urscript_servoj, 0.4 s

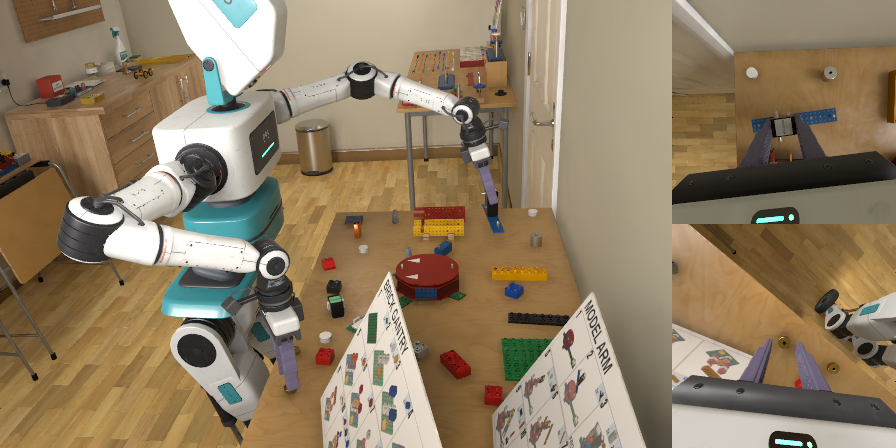R joints 35 103 -63 135 -102 64 -172, 250 -397 841, 0 0 -100, -51 86 0, 44. L joints 102 31 -125 56 -71 59 28, 668 322 900, 26 3 -97, 12 -99 0, 39. Torso joints 364. Base. Camera 588 -1322 1607, -20 88 -42, 98 17 -10
servoj([0.6111, 1.7963, -1.0913, 2.3628, -1.7801, 1.1114, -3.0075]) # right
rq_move(168) # right
servoj([1.7733, 0.5348, -2.1871, 0.9717, -1.2475, 1.0302, 0.4860]) # left
rq_move(177) # left
set_torso([0.364])
set_base([0.000, 0.000, 0.0000])

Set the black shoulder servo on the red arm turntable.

servoj([0.6116, 1.7985, -1.0917, 2.3633, -1.7787, 1.1097, -3.0090]) # right
servoj([1.8908, 0.4490, -2.1529, 1.2563, -1.3994, 1.1775, 1.2679]) # left
rq_move(196) # left
set_base([0.000, 0.000, -0.0001])
